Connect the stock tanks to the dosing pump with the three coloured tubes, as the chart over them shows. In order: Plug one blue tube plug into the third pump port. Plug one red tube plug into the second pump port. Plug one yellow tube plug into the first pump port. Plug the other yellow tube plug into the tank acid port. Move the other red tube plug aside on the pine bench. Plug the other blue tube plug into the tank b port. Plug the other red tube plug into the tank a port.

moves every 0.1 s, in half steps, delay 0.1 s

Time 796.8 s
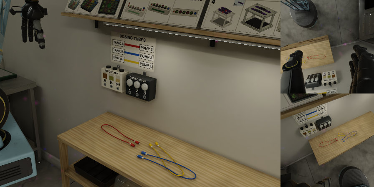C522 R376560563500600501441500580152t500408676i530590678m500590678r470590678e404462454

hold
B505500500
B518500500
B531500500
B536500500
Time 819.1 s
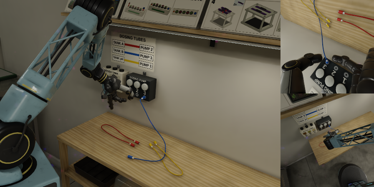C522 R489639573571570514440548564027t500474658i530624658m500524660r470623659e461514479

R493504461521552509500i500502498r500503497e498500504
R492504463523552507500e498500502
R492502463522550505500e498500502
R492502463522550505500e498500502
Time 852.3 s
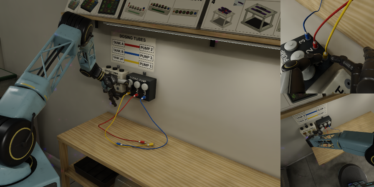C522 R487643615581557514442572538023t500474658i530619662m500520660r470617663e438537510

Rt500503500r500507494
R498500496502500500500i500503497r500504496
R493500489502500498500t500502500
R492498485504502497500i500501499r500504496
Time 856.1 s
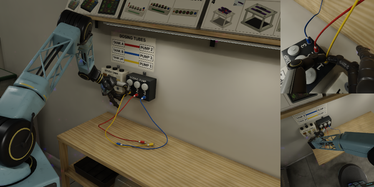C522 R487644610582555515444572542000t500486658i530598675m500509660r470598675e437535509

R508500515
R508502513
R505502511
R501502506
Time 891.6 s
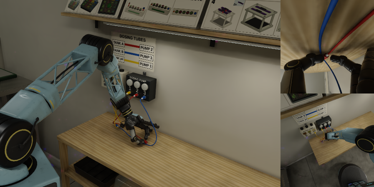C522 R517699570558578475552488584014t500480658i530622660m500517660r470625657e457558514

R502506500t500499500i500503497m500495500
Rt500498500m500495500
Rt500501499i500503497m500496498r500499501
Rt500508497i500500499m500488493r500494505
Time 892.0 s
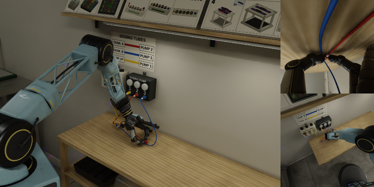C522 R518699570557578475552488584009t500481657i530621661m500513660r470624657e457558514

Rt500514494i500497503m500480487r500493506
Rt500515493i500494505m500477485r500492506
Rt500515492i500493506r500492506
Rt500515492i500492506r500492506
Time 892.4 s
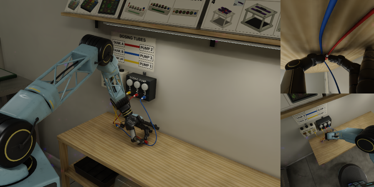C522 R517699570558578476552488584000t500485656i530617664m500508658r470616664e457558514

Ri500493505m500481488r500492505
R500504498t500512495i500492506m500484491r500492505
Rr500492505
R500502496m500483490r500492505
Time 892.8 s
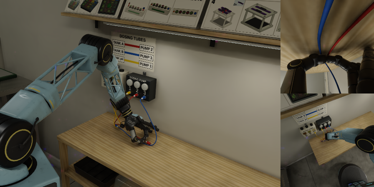C522 R518699570558578477552486584000t500488655i530615665m500505656r470607670e457557514

Rt500512494i500493505m500482489r500492505
R500502496t500512493r500491504
R500500500500500500500m500481488
Rt500513493r500495502
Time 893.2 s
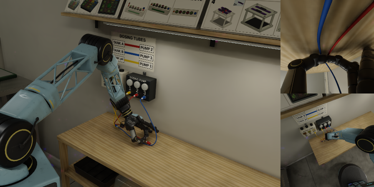C522 R518699570558578478552485584000t500489656i530612667m500505657r470596675e456557514

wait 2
Rt500512493
Rt500510493i500499501m500483488r500501500
Rt500503496i500502499m500493494r500510495
R500496498t500492500i500505496m500509500r500517491
R502488498t500485503i500511490m500518503r500525484
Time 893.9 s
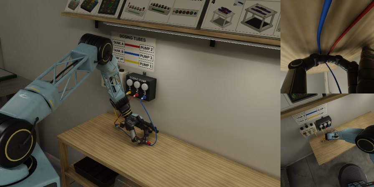C522 R517699570558578478552485584000t500488656i530613667m500506657r470599674e456556513

R505480495t500486503i500512490r500521485
R507478489t500491502r500514489
R510480487t500497500i500504497m500504501
hold
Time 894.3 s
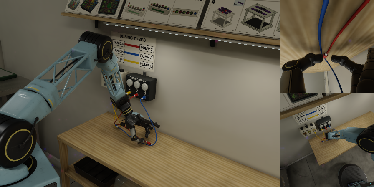C522 R519695568558578477552486584024t500475658i530625657m500523660r470623658e457553512

Rt500501500m500499500
R500500500
hold
Rm500499500
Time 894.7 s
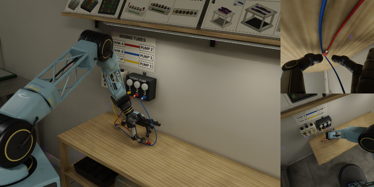C522 R519694568558578477552486584023t500476658i530625657m500522660r470624657e457552511

Rt500501500
Rt500502500m500498500
R504502497502502500500m500498499
R509504495504504502500t500499500m500500501
R509504495504504502500t500500499m500499500
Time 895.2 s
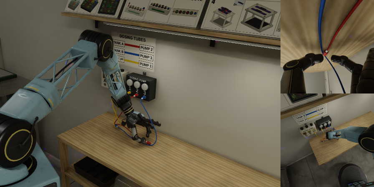C522 R520695568557579477553485583020t500477658i530625657m500520660r470624657e458552511

R509502495504504502500t500503499i500498502m500494498r500497503
R509502495504504502500t500502500i500499500m500498500r500501500
R511502495504504502500t500502500m500497499r500499501
R509504495504504502500t500500501i500501499m500502501r500501499
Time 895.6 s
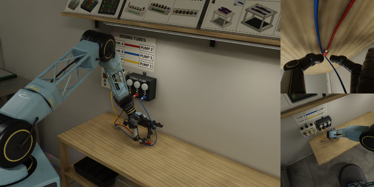C522 R522695567555581478556484581016t500479657i530620661m500517659r470623659e460552510

R507504495504504502500i500505496r500501499
R506506497504502500500i500505496r500504496
R506508497502502500500
R504510498r500503497
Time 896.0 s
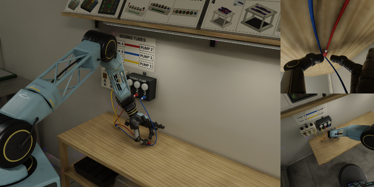C522 R523697566554581478558483580017t500478658i530624657m500519660r470622659e461553509

R502510498r500504497
R500510498502500500500
R500508500r500502498
R500508500
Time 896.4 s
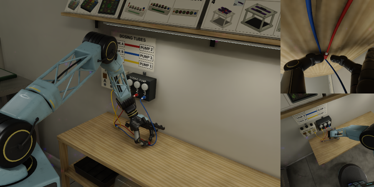C522 R524699566554582479558483580017t500479658i530623658m500519660r470625657e462554510

R500500500
hold
hold
hold
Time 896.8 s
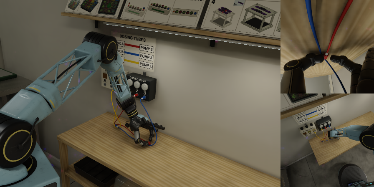C522 R524699566554582479558483580017t500479658i530623658m500519660r470625657e462554510

hold
hold
R502502502498498502500t500501500m500499500
R503506504498496502500t500504500m500496500
R505506505498494502500t500505500
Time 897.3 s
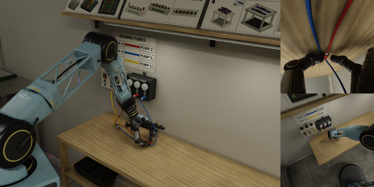C522 R524699566553582478557484580017t500479658i530623658m500519660r470625657e462555510

R505506505498496502500t500500501m500495500
Rm500495500
Rm500495500
R502506500m500495500
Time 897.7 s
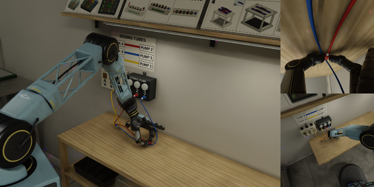C522 R524699567553582479556486582009t500480657i530623658m500513660r470625657e463555510

Rt500500501m500499500
Rt500502500i500500499m500497498r500498502
Rt500504499i500497503m500494497r500493506
Rt500505499i500493506m500492496
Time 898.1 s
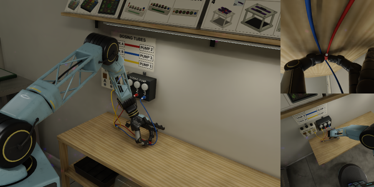C522 R524699567553582479556486582008t500480657i530621661m500512660r470623659e463555510

Ri500492506r500492506
Ri500491507r500492506
R500504500t500505498i500493505r500492506
R494492503i500493505r500492505
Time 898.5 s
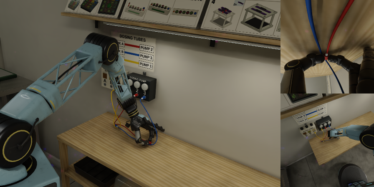C522 R524699567553582479556486582008t500481657i530612667m500512660r470613666e463555510

R483478504i500496503r500492505
R467470492498500498500i500496503r500492505
R455472474t500506498i500499501r500492505
R443484453496500498500r500492504
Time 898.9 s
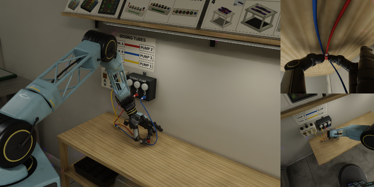C522 R519695566553582478556485582008t500481658i530608670m500511660r470605671e458549509

R437492440495502495500e464462498
R436496434492504497500
R442496430494508497500r500496502
R465496421496516498500
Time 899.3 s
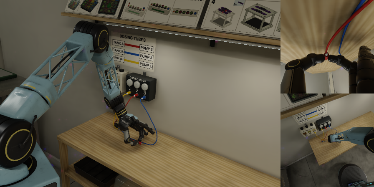C522 R505693551555579474557486581007t500481658i530606671m500512660r470598675e450540508

R486498416496524500500
R514502419498530504500
R531504425500534504500e547498476
R537502430500536502500
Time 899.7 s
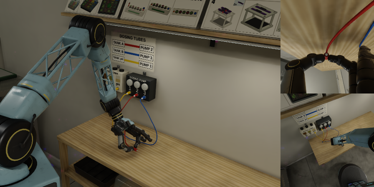C522 R505693535550579465570487570007t500481658i530606671m500512660r470595677e454537504

R534504436502534502500
R526512451504524502500
R518522464504514502500
R511526479504508502500
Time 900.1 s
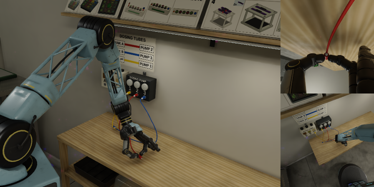C522 R511696522540581457584487553007t500481658i530606671m500512660r470595677e461538501

R505522489504502500500
R502512496
hold
R500502500
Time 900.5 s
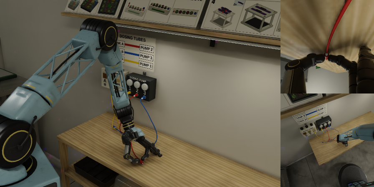C522 R512699521540582458584486552007t500481658i530607671m500512660r470595677e462539501

R500502500500500502500
Rt500504498i500502499m500494497
Rt500501499i500501500m500498499
R500500500t500499500m500501500
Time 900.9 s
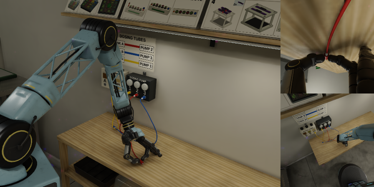C522 R512699521539582459584486552007t500481658i530609670m500512660r470595677e462539501

Ri500499501
Rt500498500m500502500
hold
Rt500496500m500504500
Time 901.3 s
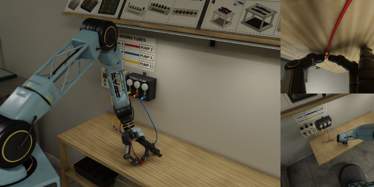C522 R512699521539582459584486552010t500480658i530609670m500513661r470595677e462539501

Rt500494500i500504497m500508500r500510495
Rt500496500i500508494r500517491
Rt500499500i500515488r500521487
Ri500511491r500519487
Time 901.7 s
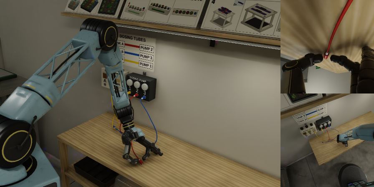C522 R512699521539582458584486552022t500475658i530616665m500520661r470609669e462539501

Ri500508493
Rr500509493
Ri500502498r500504496
R500498498i500502499
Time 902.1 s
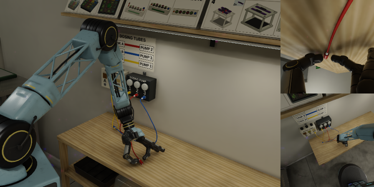C522 R512699521539582458584486552022t500476658i530623658m500521661r470623659e462539501

Rr500503497
R500494500r500503497
R498478502r500503497
R494460503500498500500i500501499r500503497
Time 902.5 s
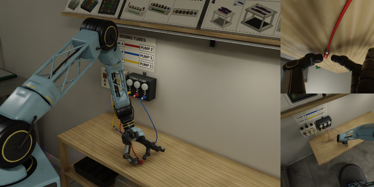C522 R512697521539582458584486552022t500476658i530623658m500521661r470620661e462538500

R472454511498490500500i500502498r500503497e477464487
R449460524496482498500r500503497e460466499
R427476533494474497500e444476513
R415488540494472497500r500503497e437486523
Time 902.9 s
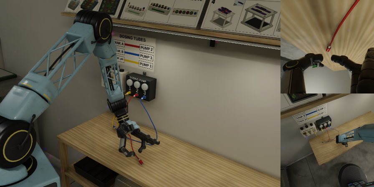C522 R499688526546581463575487565022t500476658i530623659m500521661r470618663e454530500

R408494545494472497500r500507494e434494526
R405494553494474497500r500507494e436500526
R400496558496480500500
R401498565498486500500
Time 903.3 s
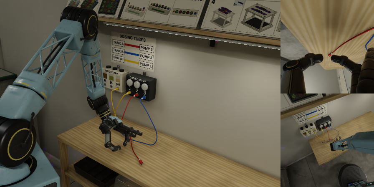C522 R478687538553579469563488577022t500476658i530623659m500521661r470624658e440530505

R403500571498492500500
R402504575498494500500
R402504575e456532533
R402502575500496500500e458534531
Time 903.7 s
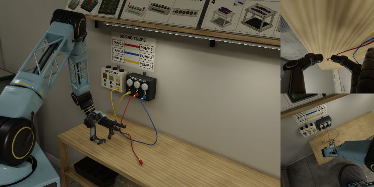C522 R457688555554578470560489580022t500476658i530623659m500521661r470625657e429535512

R402502577e454536531
R404504579500496500500e452540530
R421506587500496500500e458548531
R442506594502496500500e466556532
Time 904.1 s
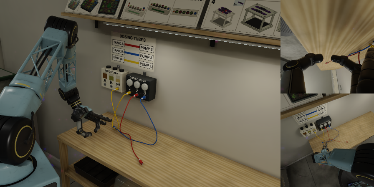C522 R439688570555578472558489581022t500476658i530623659m500521661r470625657e419544519

R478506598e482560530
R512508598e498566530
R539510591e511566526
R557510581502498498500e518562520
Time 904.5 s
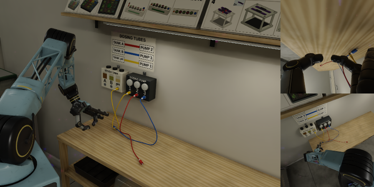C522 R439690591555578472557489581022t500476658i530623659m500521661r470625657e417559525

R563508576
R566506572504498498500
R567508561
R569508543
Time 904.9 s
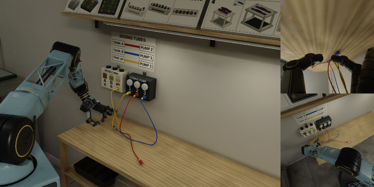C522 R452691607556578473557488581022t500476658i530623659m500521661r470625657e421573529

R564508518
R557508497
R550504490
R539502491
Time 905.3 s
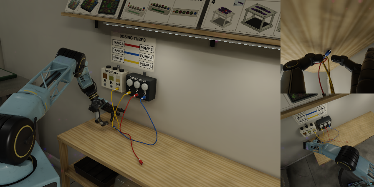C522 R464693608556578474556487582022t500476658i530623659m500521661r470625657e426576529

R521502494
hold
hold
R502500498500502500500
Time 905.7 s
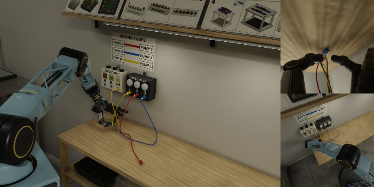C522 R467693607556578474556487582022t500476658i530623659m500521661r470625657e428576529

R504502498502506500500
R506504497502510500500
R509506495502512500500
R509506495504512500500
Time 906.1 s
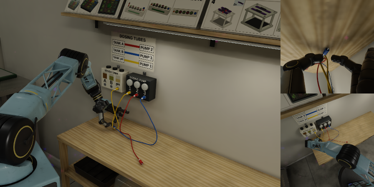C522 R468694607554579471561486578022t500476658i530623659m500521661r470625657e429578529

R507506495504512500500
R507506495502512500500
R504510497502510500500
R504510498502508500500e510514499
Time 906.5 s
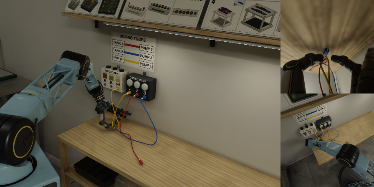C522 R470696606552580469568484572022t500476658i530623659m500521661r470625657e430580529

R502508498e506512501
R502508498e506510501
R500510500e504510500
R500510498e502508502
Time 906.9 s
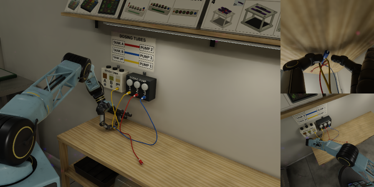C522 R470698606551580468569484570022t500476658i530623659m500521661r470625657e431583529

R500510498e498508504
R500510500
R500510500
R500500500
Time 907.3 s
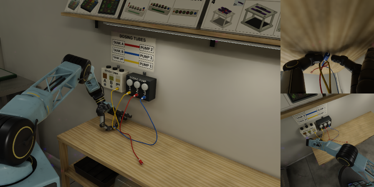C522 R470700606551580468569484571021t500477657i530623659m500521661r470625657e431584529

hold
hold
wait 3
Rt500502500i500502498m500497499
Rt500505500m500494499
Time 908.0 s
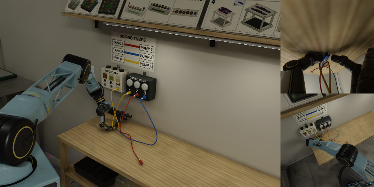C522 R470699606551580468569484571021t500477658i530623659m500521660r470625657e431584529

hold
Rt500504500m500495500
Rt500503500m500495500
Rt500499500m500499500
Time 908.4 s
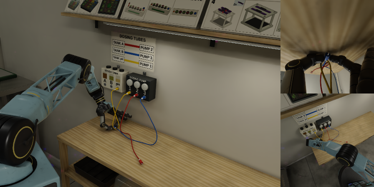C522 R470700606551580468569484571011t500481658i530622659m500515660r470625657e431584529

Rt500500499i500501499m500498498r500498501
Rt500502498i500496503m500496497r500494505
Ri500493506r500492506
Rt500504499i500492506m500496499r500492506
